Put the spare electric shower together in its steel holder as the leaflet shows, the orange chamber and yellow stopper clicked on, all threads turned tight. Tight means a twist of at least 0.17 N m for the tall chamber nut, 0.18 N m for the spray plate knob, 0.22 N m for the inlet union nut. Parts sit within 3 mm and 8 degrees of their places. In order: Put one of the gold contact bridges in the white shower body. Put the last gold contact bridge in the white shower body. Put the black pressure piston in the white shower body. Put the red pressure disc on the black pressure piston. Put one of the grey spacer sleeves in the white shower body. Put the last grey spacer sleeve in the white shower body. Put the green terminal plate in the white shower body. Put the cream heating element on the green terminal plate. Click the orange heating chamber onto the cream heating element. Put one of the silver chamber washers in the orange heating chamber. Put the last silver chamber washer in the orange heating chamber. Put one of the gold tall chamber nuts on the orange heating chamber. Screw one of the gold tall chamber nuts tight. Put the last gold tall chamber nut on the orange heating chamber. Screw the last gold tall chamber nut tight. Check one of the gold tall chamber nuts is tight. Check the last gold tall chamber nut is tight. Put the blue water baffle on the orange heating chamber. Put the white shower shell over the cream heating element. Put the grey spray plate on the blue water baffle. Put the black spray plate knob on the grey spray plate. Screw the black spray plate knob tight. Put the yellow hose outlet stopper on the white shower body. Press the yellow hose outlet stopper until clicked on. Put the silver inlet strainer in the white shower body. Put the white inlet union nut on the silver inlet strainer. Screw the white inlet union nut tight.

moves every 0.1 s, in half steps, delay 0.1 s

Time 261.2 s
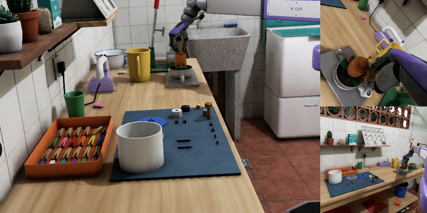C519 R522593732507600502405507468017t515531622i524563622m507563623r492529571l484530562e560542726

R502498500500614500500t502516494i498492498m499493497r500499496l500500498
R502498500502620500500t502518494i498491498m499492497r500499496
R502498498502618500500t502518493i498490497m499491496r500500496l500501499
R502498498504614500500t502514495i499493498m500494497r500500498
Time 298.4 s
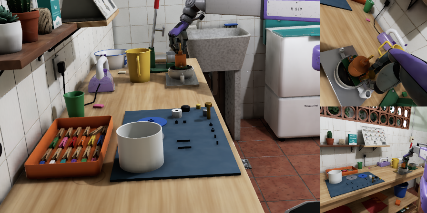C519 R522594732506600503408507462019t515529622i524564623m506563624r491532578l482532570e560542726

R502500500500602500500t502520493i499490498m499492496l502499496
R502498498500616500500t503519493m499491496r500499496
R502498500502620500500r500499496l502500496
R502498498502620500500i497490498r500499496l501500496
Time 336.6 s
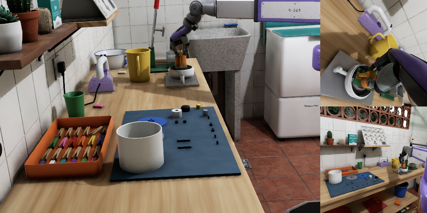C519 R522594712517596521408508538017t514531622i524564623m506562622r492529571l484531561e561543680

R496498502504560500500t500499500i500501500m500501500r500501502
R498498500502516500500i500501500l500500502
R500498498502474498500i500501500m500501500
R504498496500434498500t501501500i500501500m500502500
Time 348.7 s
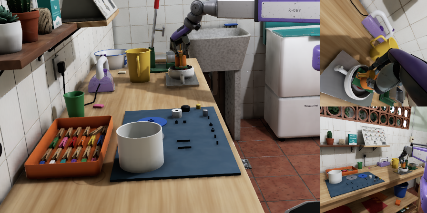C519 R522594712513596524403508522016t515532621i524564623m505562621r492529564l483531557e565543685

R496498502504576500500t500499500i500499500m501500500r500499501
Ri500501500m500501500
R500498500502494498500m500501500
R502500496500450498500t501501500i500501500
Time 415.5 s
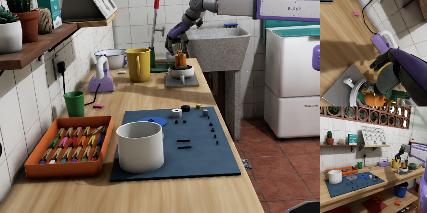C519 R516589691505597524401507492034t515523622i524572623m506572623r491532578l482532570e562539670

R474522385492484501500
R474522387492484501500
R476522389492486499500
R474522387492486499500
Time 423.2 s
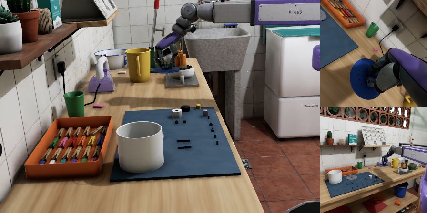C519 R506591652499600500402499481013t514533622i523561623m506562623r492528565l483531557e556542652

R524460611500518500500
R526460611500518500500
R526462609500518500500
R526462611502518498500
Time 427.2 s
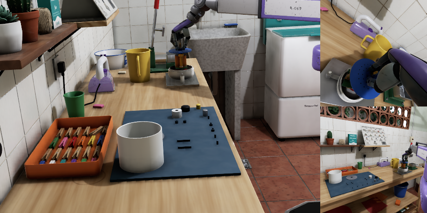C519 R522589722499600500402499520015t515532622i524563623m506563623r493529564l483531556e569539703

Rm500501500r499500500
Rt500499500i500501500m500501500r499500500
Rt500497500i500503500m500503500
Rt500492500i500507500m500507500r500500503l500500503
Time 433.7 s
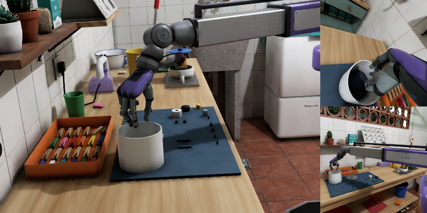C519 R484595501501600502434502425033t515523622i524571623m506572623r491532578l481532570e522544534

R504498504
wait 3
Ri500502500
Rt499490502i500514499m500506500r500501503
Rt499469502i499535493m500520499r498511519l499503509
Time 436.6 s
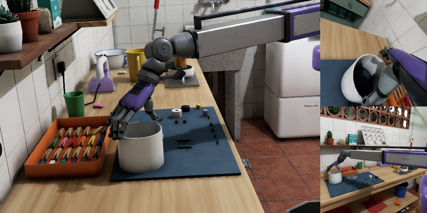C519 R484605501501600502434502425093t514468608i521626603m504628606r488628604l469621581e522553535

Rt501504506i500496504m500496504r500494505l501498502
Rt500504505i500494504m500495504r500494505
Rt500504503i500494504m500495504r500495504l500500501
Rt500505502i500495504m500495504r500494504
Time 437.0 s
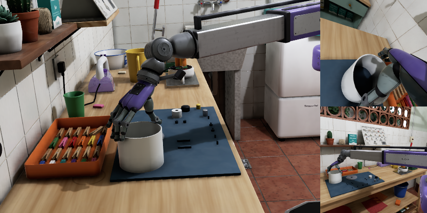C519 R484605501501600502434502425093t515473614i521620608m504623611r488621610l470619583e522552535

Rt500502501i500497503m500495504r500494504l500499502
Rt500498498i500496503m500495504r500495504l501496504
Ri500500499m500495504r500495503l501496505
Ri500501499m500495504r500494504l501496504
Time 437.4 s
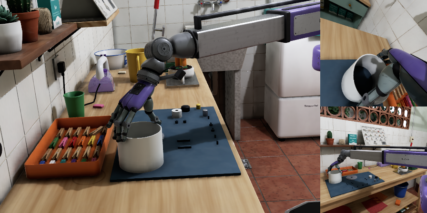C519 R484605501501600502433502425093t515474614i521617611m504617616r488615614l470618585e522552535

Rm500494503r500493504l501497503
Rt500504503i500498502m500498500r500498501l501495504
Rt500510506i500494503m500498499r500500499l501493506
Rt500516508i500492504m500497500
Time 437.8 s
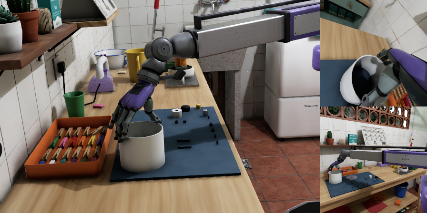C519 R484605501501600502434502425093t516473614i521616611m504613619r487611617l472611591e522552535

Rt499513505i500493502m500495501r500498500
Rt499511505i500492503m500491503r500495502l500497502
Rt498513504i500491504m500490504r501496502l500497502
Rr501497501l500497502
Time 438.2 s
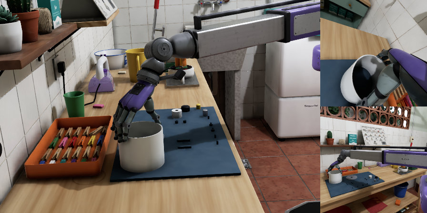C519 R484605501501600502433502425093t516478617i521612613m504613619r487611616l472605596e522552535

Ri500493503r501497501
R502494504m500490502r501496502
R503478510
R505462525500502500500t497510503i499491503r501495502
R510452555500508500500r501493503
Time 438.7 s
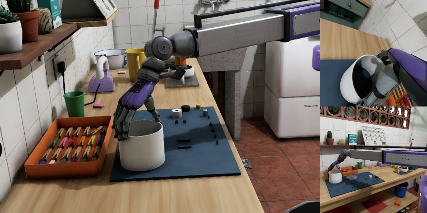C519 R484601503501600502433502426093t516479617i521613613m504613619r488611617l472604597e522550537

R515454586500512498500
R517460606500516498500
R518464615500518500500t496509503r501492503
R519470619500518500500
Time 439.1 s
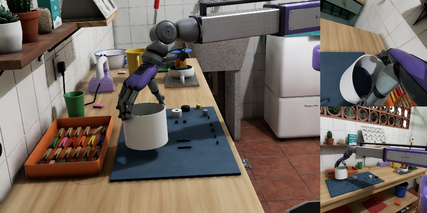C519 R487594522501600501426502433093t516478617i521612613m504612619r487610617l472604597e528543552

R519472617500518500500
R517472619502516500500
R519472619502518500500
R519474619502518498500
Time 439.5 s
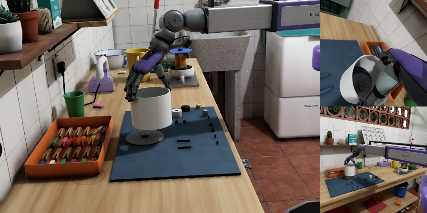C519 R491588545501600501419502442093t516478617i521612613m504612619r487610617l472604597e536539570

R519474619500518498500
R519474619500516500500i500491504m501490503r501491503
R519474619502518500500
R519474617502518500500
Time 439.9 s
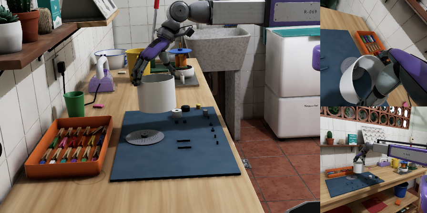C519 R495584568502600501412502452093t516478617i521612614m504612620r487609618l472604597e542535588

R519474619502518498500
R519474619500516500500
R517472619500518500500
R519474619502518500500
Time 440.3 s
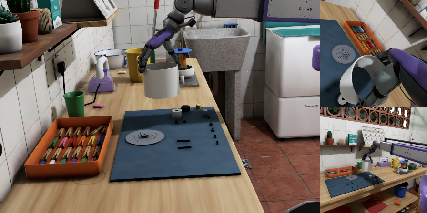C519 R499579591502600500407502463093t516478617i521612614m504612620r487609618l472604597e548531605

R519474619502518498500
R519474617502518498500
R517474617502518500500
R519474619502518500500
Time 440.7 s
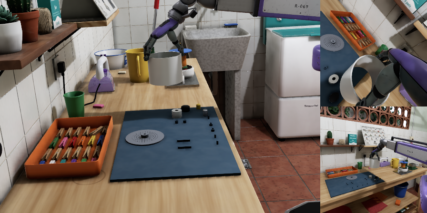C519 R503574614502600500403502475093t516478617i521612614m504612620r487609618l472604597e553527622

R519474617500516500500
R517474617500516500500
R517474617502518500500
R517474617502518498500
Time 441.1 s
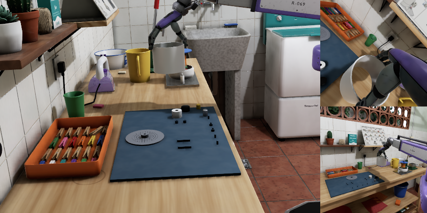C519 R507570637502600500401502486093t516478617i521612614m504612620r487609618l472604597e557523639

R519474617502518498500
R519474617500518500500
R520474615502518500500
R517474617502518500500t495511503m500489502r502491503
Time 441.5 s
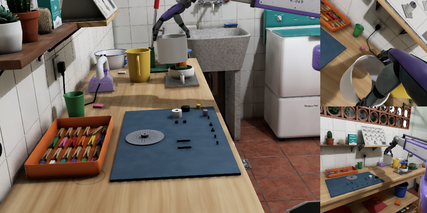C519 R511565660502600499400502499093t516478617i521612614m504612620r487609618l472604597e560519655

R517474617502518500500
R520474615500518500500
R520474615502518500500
R520474615502518500500
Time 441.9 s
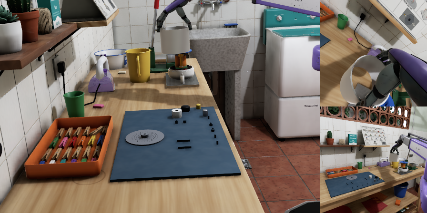C519 R515560683502600499401502511093t516478617i522612614m504612620r488609618l472604597e563515672

R519476617502518500500
R519478617500518500500
R518482615502516498500
R516488608502516498500
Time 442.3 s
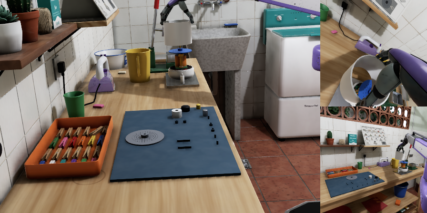C519 R519556707502600499403503523093t516478617i522612614m504612620r488609618l472604597e565511690

R516498594502514500500
R511510564502510500500
R508516537502506500500
R503512512
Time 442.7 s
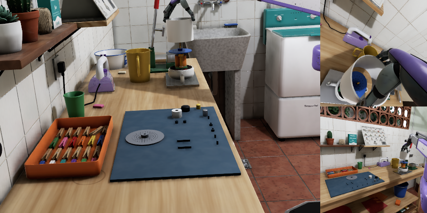C519 R521558721503600499405503530093t516478617i522612614m504612620r488609618l472604597e566512701

R502504502
hold
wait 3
R500498496
R499498494
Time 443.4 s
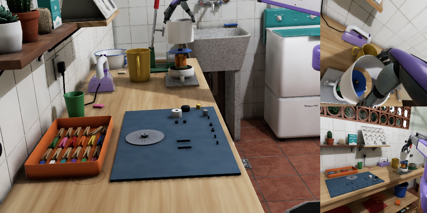C519 R521558722502600500405503530093t516478617i522612614m504612620r488609618l472604597e566513701

hold
hold
hold
R500502498500500502500
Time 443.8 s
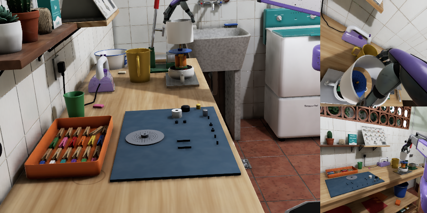C519 R521559721503600500405503530093t516478617i522612614m504612620r488609618l472604597e566513700

R500510500
R500524500502500502500
R500536498
R500552496
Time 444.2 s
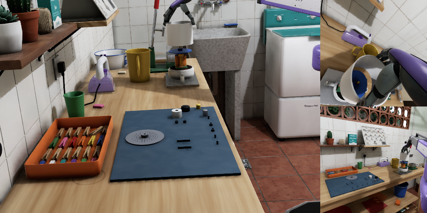C519 R521562721501600500405501530093t516478617i522612614m504612620r488609618l472604597e566515700

R500564498
R502570498
R502570498
R502570498
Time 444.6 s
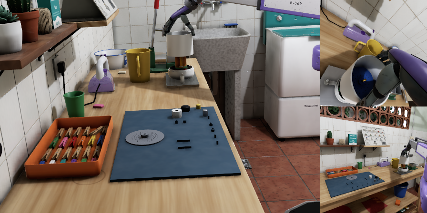C519 R521577721501600500405501530093t516478617i522612614m504612620r488609618l472604597e567529700

R500568498
R502556498
R502540498
R502524498
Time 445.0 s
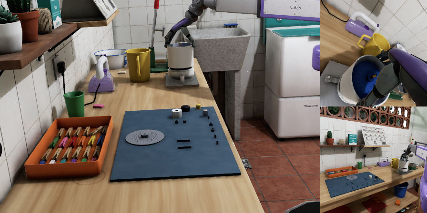C519 R521589721501600500405501530093t516478617i522612614m504612620r488609618l472604597e567539700

R500518498
R500508498t497511503i499490503m501490502r501492503
hold
hold
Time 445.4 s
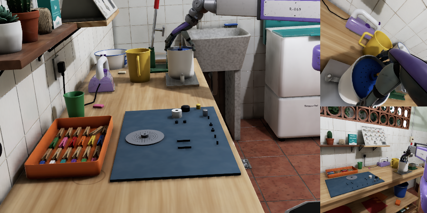C519 R521591721501600500405501530093t517478617i521612614m504612620r488610617l472604597e567541700

Rt496505502i499495502m500495501r501495502
Rt499500500i500500501m499500500r500499500
Rt500499500i500501500m500501500r500500499l500501500
Rt498499499i500500499m500500499r500501499l500501499
Rt499499499i500500499m500500499l500502499
Rt498499499i500501499m500501499r500501500
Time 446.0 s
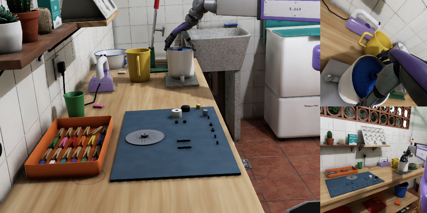C519 R521591721501600500405501530093t516475616i522614613m504614618r487611616l472605596e567541700

Rt499496497i500505497m500505497r500505497l500505496
Rt497494495i500508494m500509493r500509493l500508494
Rt499494491i500510492m500510491r500513490l499510491
Rt500498495i500506495m500507494r500509493
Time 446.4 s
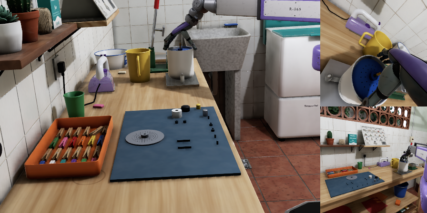C519 R521591721501600500405501530093t514470612i522620608m504621614r487618611l472611591e567541700

Rt501500498i500502498m500503497r500505496l499505495
Rt502500500l499504496
hold
hold
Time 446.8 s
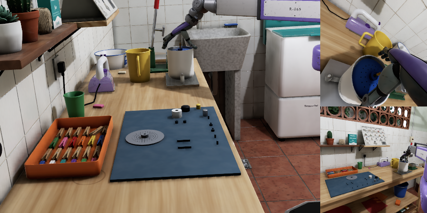C519 R521591721501600500405501530093t515469609i522624605m504625609r487625606l470618584e567541700

R504484498
R506470497
R504462496
R502468498
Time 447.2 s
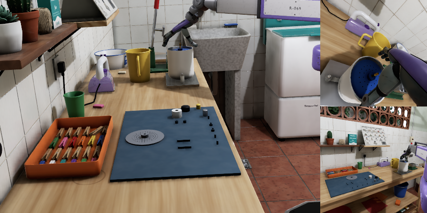C519 R521588721501600500405501530093t515469609i522624605m504625609r487626606l470619583e567539700

R500478498
hold
hold
hold
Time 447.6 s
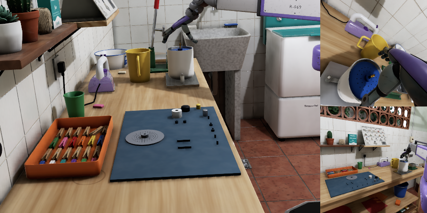C519 R521584721501600500405501530093t515469609i522624605m504625609r487626606l470619583e567535700

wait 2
Rt500501501i500499502
Rt500504505i500495505m500497503r500493504l500499501
Rt501511510i501487510m501491507r500461511l500486512
Rt503515510i502486510m502484511r501425497l504448519
Rt501515507i502486508m502484510r503421472l510424499
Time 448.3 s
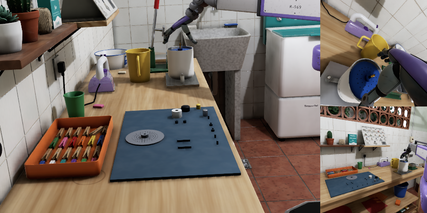C519 R521584721501600500405501530093t515477617i522615613m505619614r487600616l470610592e567535700

Ri501491505m501489507r504450467l511433475
Rr503479474l508466471
Rt500502500l504489482
Rt499501500r501497494l502498494
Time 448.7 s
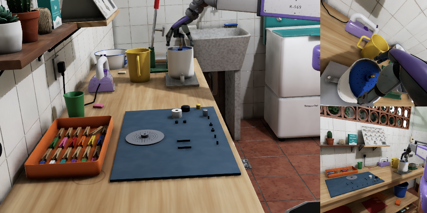C519 R521584721501600500405501530093t516490622i524604619m506606623r491533582l480534576e567535700

R499494492t499504500i500497501m500496500l502499496
R497486475500496500500t499507500i500494502m500493500
R491484449500492500500t499509500i500491503m500490500
R487490420500486500500t500510500i500490503m500489500
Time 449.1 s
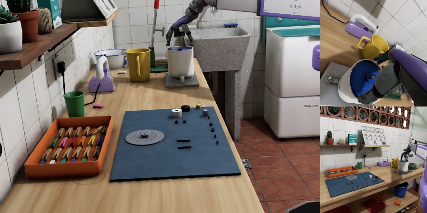C519 R521583718501600500404501529089t515495622i524599620m506600623r491531579l482533571e567534696

R481502397500482500500t500511500i500490502m500489500
R478510385500480500500t500511500i500490501m500489500
R477516381498480500500t500510500i500489501m500489500
R477518383498480500500t500507500i500489500m500489500
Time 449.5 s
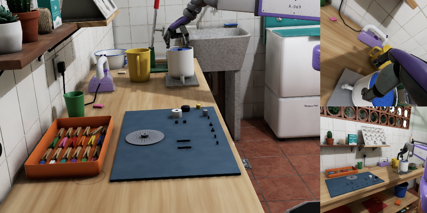C519 R517584698501600501401501517063t515508622i523586623m506586623r491531579l482532570e564535681

R477520383498480502500t500506500i500489500m500489500
R477520381500480502500t500505500m500495500
R479520381500478500500t500506500i500498500m500496500
R479520383498478500500t500499500i500498500
